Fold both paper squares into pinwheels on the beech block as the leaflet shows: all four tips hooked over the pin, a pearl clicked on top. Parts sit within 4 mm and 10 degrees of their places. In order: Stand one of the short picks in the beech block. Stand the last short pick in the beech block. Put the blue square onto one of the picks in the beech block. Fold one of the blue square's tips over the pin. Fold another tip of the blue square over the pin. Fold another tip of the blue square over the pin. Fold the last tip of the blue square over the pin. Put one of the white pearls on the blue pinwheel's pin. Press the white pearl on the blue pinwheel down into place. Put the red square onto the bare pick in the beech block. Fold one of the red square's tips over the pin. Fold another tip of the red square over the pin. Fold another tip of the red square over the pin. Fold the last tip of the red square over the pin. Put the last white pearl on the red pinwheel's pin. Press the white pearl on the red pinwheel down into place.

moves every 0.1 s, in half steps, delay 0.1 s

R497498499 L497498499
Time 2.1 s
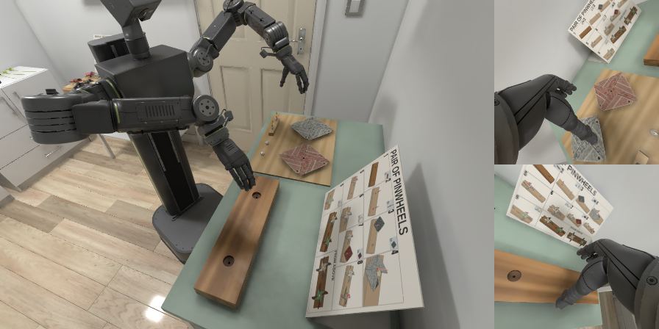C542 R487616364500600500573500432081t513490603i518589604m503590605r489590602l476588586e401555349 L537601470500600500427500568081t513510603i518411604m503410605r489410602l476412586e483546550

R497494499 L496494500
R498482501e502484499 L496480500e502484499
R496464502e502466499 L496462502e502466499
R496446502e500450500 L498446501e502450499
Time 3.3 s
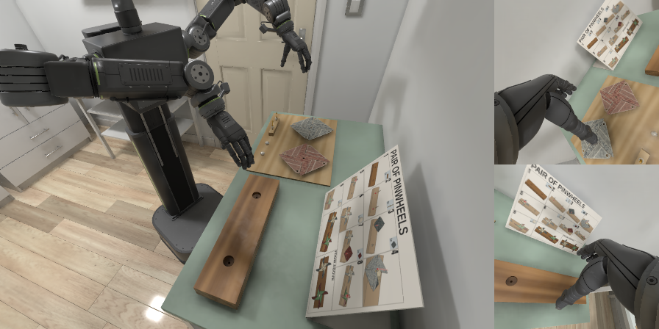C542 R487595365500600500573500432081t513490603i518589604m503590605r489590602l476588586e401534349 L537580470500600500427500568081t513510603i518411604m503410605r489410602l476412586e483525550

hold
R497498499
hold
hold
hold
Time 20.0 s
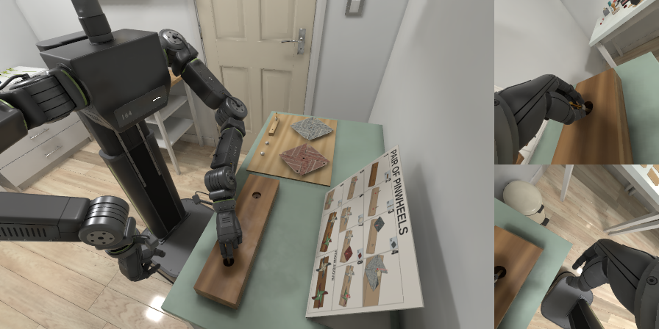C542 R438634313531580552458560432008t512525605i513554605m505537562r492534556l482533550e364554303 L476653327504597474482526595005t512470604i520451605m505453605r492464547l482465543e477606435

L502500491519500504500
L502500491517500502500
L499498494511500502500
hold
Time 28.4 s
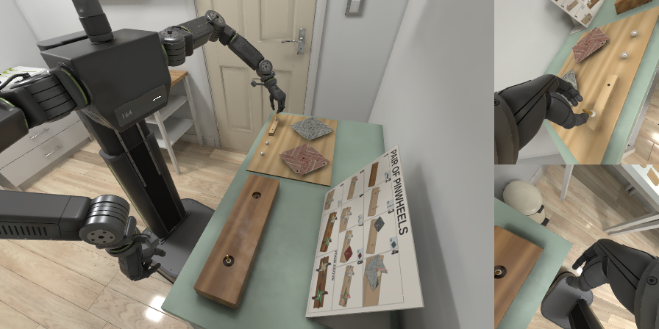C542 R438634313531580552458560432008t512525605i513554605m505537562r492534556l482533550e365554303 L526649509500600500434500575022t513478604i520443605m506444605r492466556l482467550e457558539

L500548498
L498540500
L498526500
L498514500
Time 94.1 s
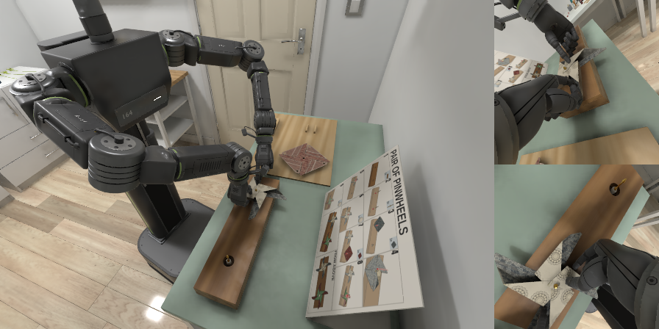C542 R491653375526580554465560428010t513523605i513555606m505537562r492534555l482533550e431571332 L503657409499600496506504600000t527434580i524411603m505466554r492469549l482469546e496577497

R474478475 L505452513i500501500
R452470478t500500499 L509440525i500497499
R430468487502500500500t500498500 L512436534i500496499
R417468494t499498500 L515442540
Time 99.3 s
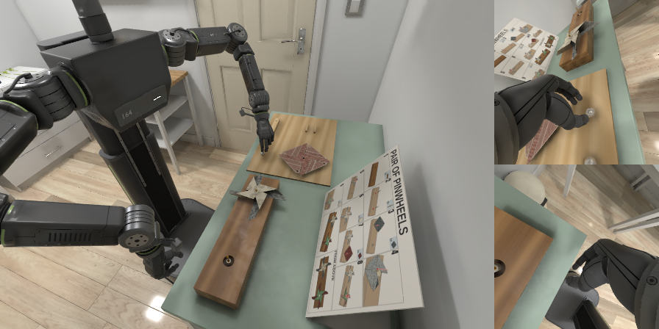C542 R443651320532580551458560432008t512525604i513553606m505537562r492534555l482533550e376561303 L506659448500600500480500598028t513481604i520440606m505440606r492467556l483468550e481569523

L498534500
L498522500
L498512500
hold
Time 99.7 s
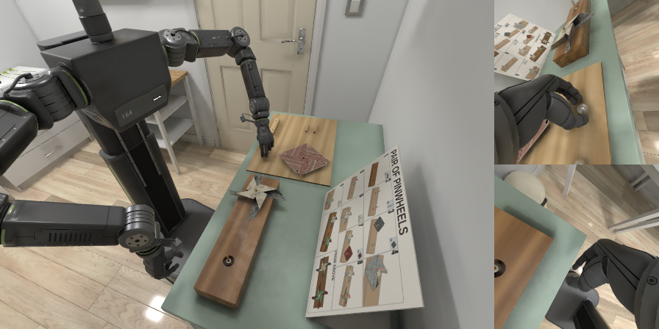C542 R443651320532580551458560432008t512525604i513553606m505537562r492534555l482533550e376561303 L506665448500600500480500598028t513481604i520440606m505440606r492467556l483468550e482571521

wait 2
Lt500497500i500503500m500503500
Lt500495500i500506500m500505500
L496500501t500495500m500506500
Lt500495500i500506500m500506500
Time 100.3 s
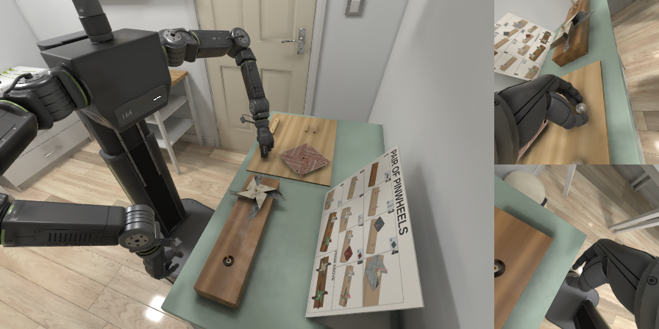C542 R443651320532580551458560432008t512525604i513553606m505537562r492534555l482533550e376561303 L506665448500600500480500598023t513478604i520443606m505443606r492467556l483468550e482571521

Lt500496500i500506500m500506500
L498498500t500496500i500506500m500506500
Lt500501500i500501500m500506500
Lt500496499i500503499m500502499r500500499
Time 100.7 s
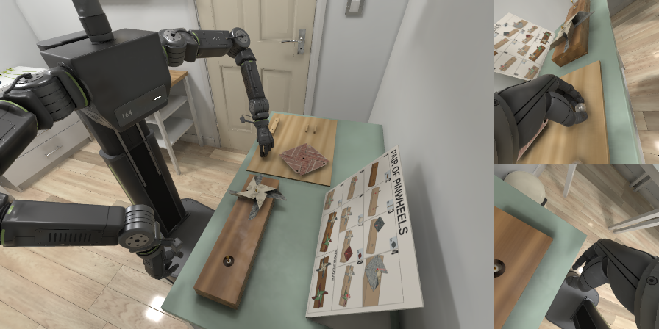C542 R443651320532580551458560432008t512525604i513553606m505537562r492534555l482533550e376561303 L506665448500600500480500598013t513476605i520449606m505450606r492467556l483468550e482571521

Lt501490497i499505498m500502498r500500498l500500498
Lt501489497r500500497
Lt501492498i499503499
Lr500500498l501500498
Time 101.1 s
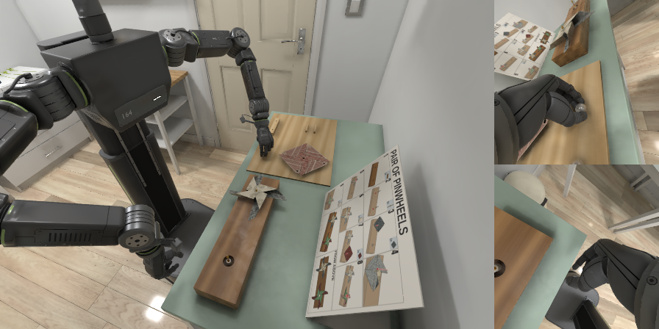C542 R443651320532580551458560432008t512525604i513553606m505537562r492534555l482533550e376561303 L506665448500600500480500598012t513474604i520450606m505450606r492467554l482468549e482571521

Lr500500498
Lr500500498l500500498
hold
hold
Lr500499499l500499499
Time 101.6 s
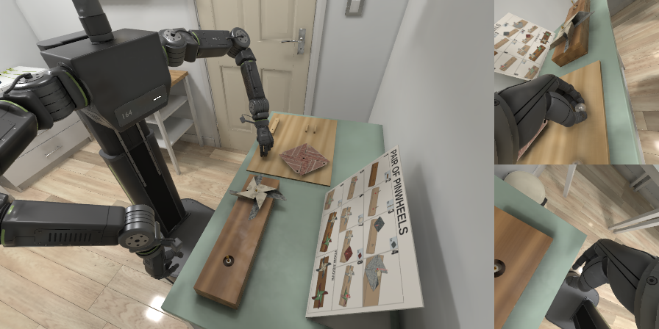C542 R443651320532580551458560432008t512525604i513553606m505537562r492534555l482533550e376561303 L506665448500600500480500598012t513474604i520449606m505450606r492467551l482467546e482571521

Lt501492498i499504498m500503498
Lr500499499
Lr500499499l500499499
Lr500499498
L498498500l500499499
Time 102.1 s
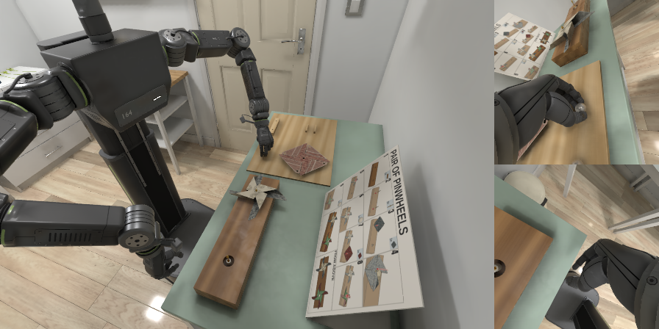C542 R443651320532580551458560432008t512525604i513553606m505537562r492534555l482533550e376561303 L506665448500600500480500598012t513474604i520449605m505450605r492466550l482466545e482571521

L498490500t501491498l500499499
L498478500i500505499r499499499
L498468500m500504499
L498460498498502500500i499505499l500500499
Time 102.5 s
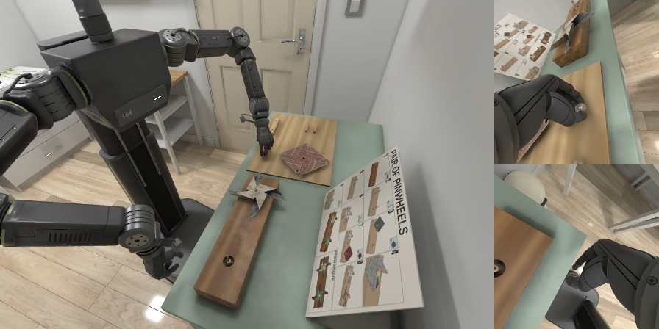C542 R443651320532580551458560432008t512525604i513553606m505537562r492534555l482533550e376561303 L506663448500600500480500598012t513474604i520449605m505450605r491464548l482465544e481570522

L497452486
L496444470t501491497r500500499
L490430447
L488422429500502500500e519490484
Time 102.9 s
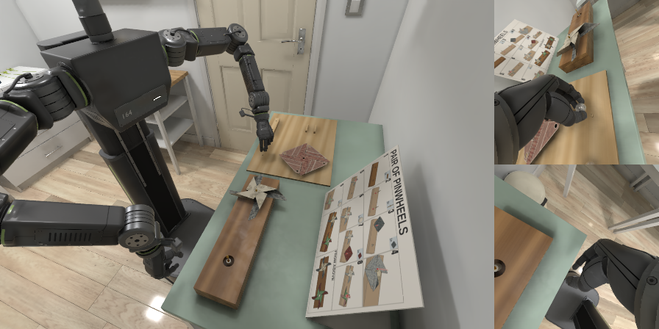C542 R443651320532580551458560432008t512525604i513553606m505537562r492534555l482533550e376561303 L505654444500600499481501598011t513474604i520450606m505450605r491464547l481465543e480567524

L485432403500506500500e538500461
L483450385500512500500e555514435
L482470371500516500500e566524410
L481480365500518498500e567522397
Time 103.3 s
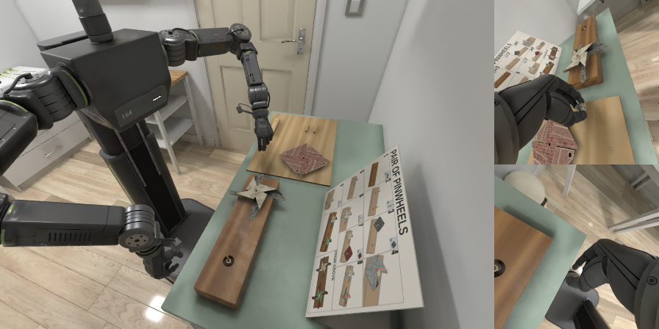C542 R443651320532580551458560432008t512525604i513553606m505537562r492534555l482533550e376561303 L503644430500600500484500599011t513473604i520450606m505450606r491464547l481465543e486567518

L480484363500518498500
L478486363498518498500
L481492367498516500500
L480500373498514500500
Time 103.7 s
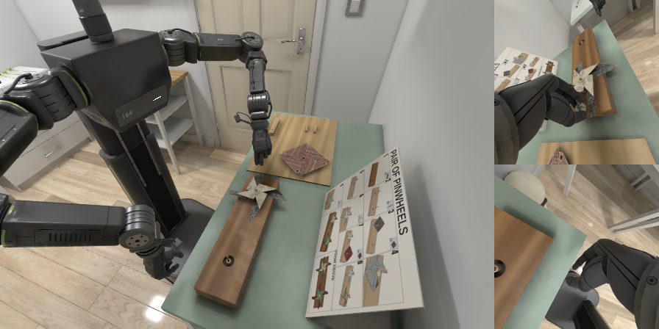C542 R443651320532580551458560432008t512525604i513553606m505537562r492534555l482533550e376561303 L500641402500600500497500600011t513473604i520450606m505450606r491464547l481465543e499573493

L483512393
L486518417
L492516453
L496508480
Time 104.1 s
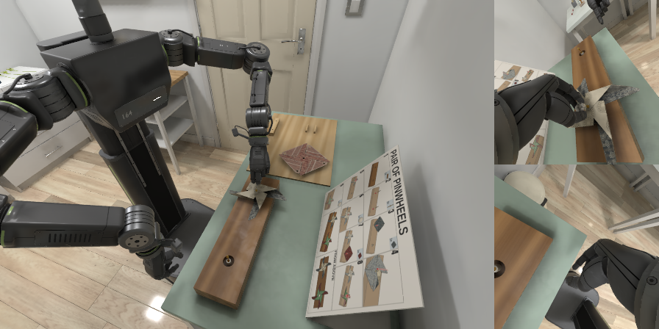C542 R443651320532580551458560432008t512525604i513553606m505537562r492534555l482533550e376561303 L497643383500600500502500600011t513473604i520450606m505450606r491464547l481465543e502577477

hold
hold
R500498502
hold
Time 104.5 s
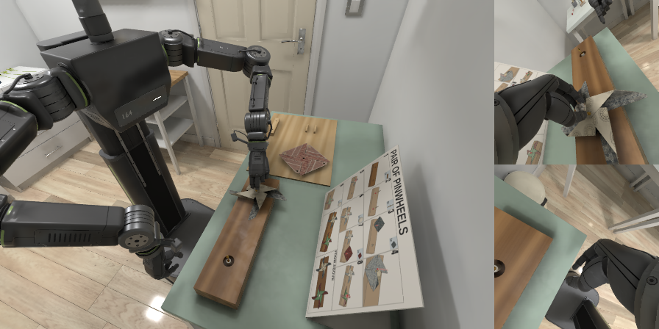C542 R443651320532580551458561432008t512525604i513553606m505537562r492534555l482533550e376561303 L497643382500600499502501600011t513473604i520450606m505450606r491464547l481465543e502577476

hold
hold
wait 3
L501500504
hold
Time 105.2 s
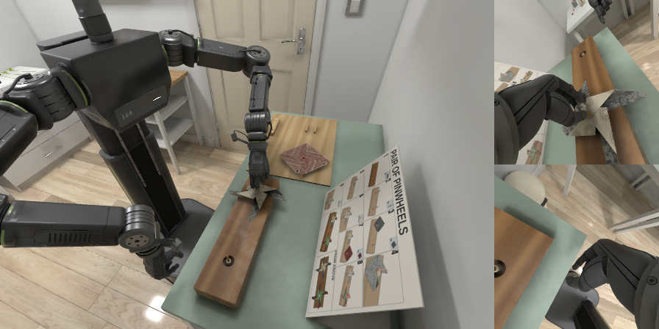C542 R443651320532580551458561432008t512525604i513553606m505537562r492534555l482533550e376561303 L497644382500600499502501600011t513473604i520450606m505450606r491464547l481465543e502577476

hold
L498498502
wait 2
L498506502
L500514502502500500500e501500494
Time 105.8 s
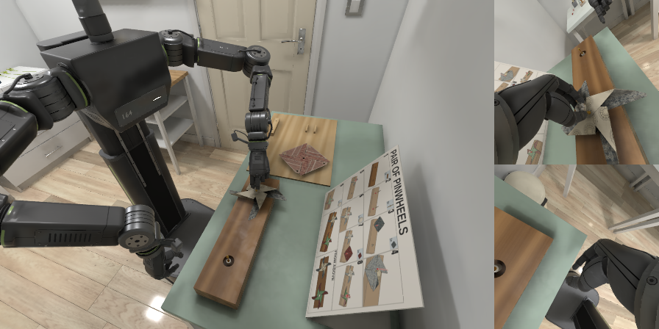C542 R443651320532580551458561432008t512525604i513553606m505537562r492534555l482533550e376561303 L497644382500600499502501600011t513473604i520450606m505450606r491464547l481465543e502577477

L500518502e500502492
L500518502e500504490
L498516500
L498514500
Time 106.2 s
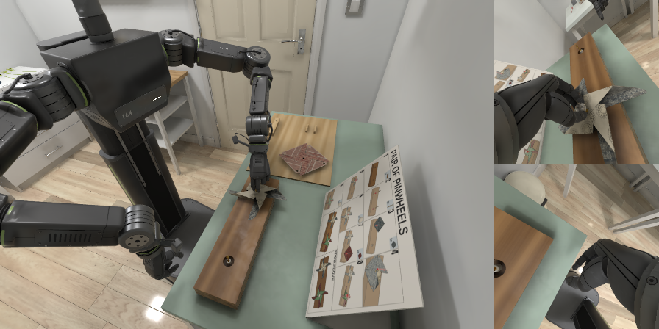C542 R443651320532580551458561432008t512525604i513553606m505537562r492534555l482533550e376561303 L498647382500600500502500600011t513473604i520450606m505450606r491464547l481465543e502578475

L498512502
L498508502
L498504502
hold
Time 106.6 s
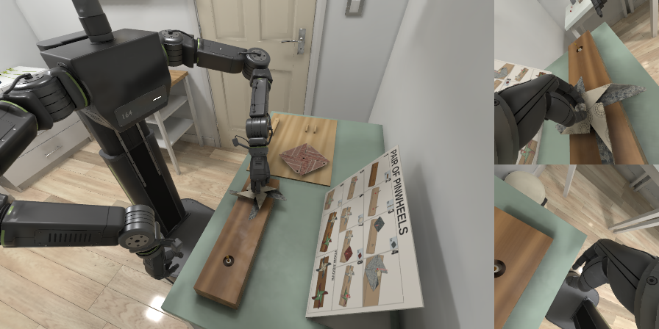C542 R443651320532580551458561432008t512525604i513553606m505537562r492534555l482533550e376561303 L498649382500600500502500600011t513473604i520450606m505450606r491464547l481465543e501579475

hold
Lt500496499i500503499m500503499
Lt500499500i500501500m500501500
Lt500501500i500499500m500499500
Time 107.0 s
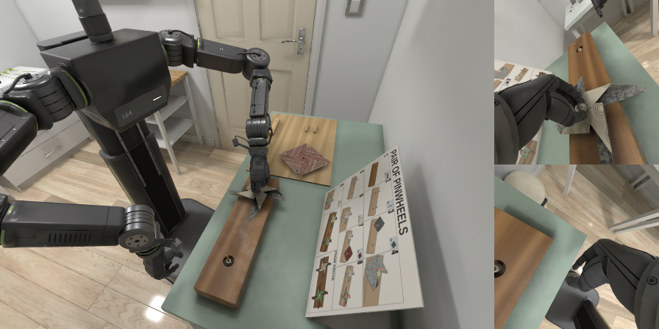C542 R443651320532580551458561432008t512525604i513553606m505537562r492534555l482533550e376561303 L498649382500600500502500600012t513474604i521450606m505449606r491464547l481465543e501579475

Lt500501500i500498500m500498500
Lt500502500i500497500m500497500
Lt500502500i500497500m500497500
Lt500506500i499492500m500492500r500500502l501501502
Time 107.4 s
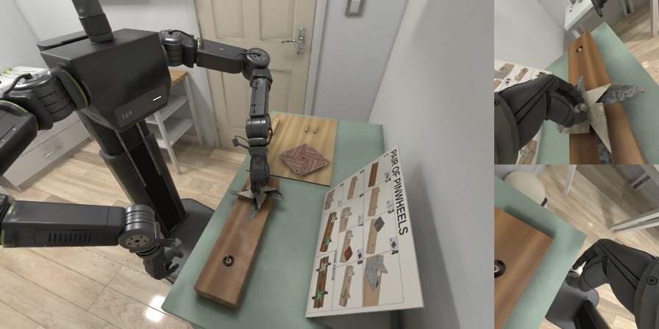C542 R443651320532580551458561432008t512525604i513553606m505537562r492534555l482533550e376561303 L498649382500600500502500600017t512476604i521446606m505446606r491464547l481465543e501579475

Lt500504500m500494500r500501503l500501502
Lt500503500i500496500r500502506l501502505
Ll500500503
Lr500500503l500500502
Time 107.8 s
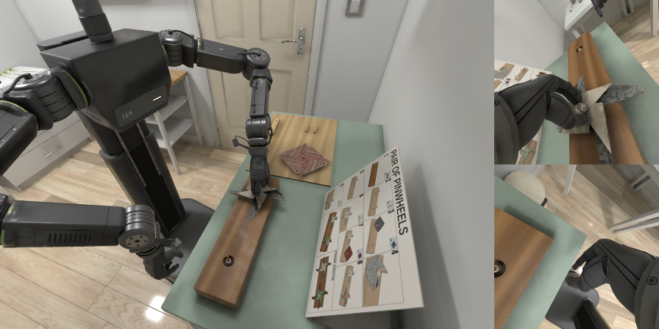C542 R443651320532580551458561432008t512525604i513553606m505537562r492534555l482533550e376561303 L498649382500600500502500600028t512481604i520440606m505441606r491466552l482467547e501579475

Lr500500502l500500501
Lr500500502l500500501
Ll500500501
Ll501500501
hold
L498496502
L498492502l500500501
L498486500
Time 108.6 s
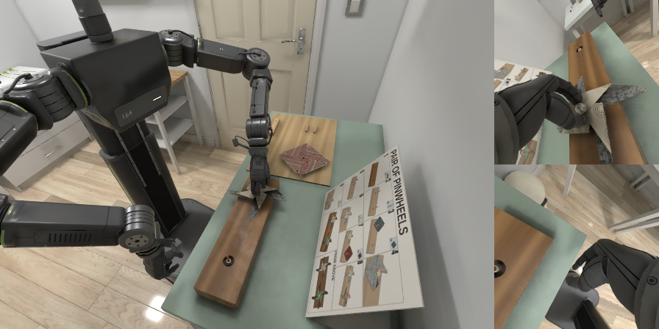C542 R443651320532580551458561432008t512525604i513553606m505537562r492534555l482533550e376561303 L498649382500600500502500600028t512481604i520440606m505440606r491466555l482467549e502579475

L498480500
L498470500
L498460502500498500500
L498452502500494500500
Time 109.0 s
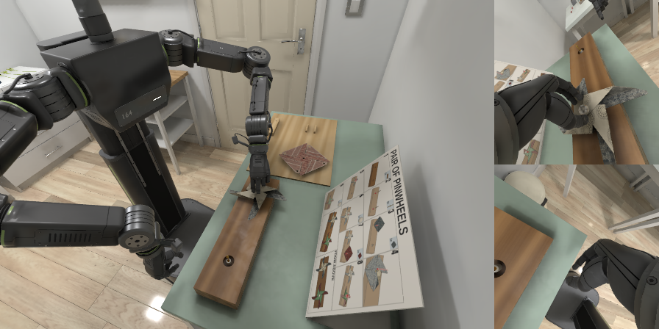C542 R443651320532580551458561432008t512525604i513553606m505537562r492534555l482533550e376561303 L498645382500600500502500600028t512481604i520440606m505440606r491466555l482467550e502577476

L498448502500492500500
L498456502
hold
hold
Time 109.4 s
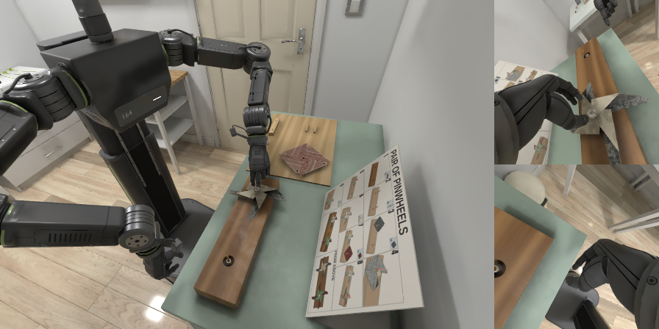C542 R443651320532580551458561432008t512525604i513553606m505537562r492534555l482533550e376561303 L498637382500600500498500600028t512481604i520440606m505440606r491466555l482467550e502574477

L498498502
hold
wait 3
Lt504499500i500496500m500499500
Lt523489498i501481499m501490502r500501506l500500501
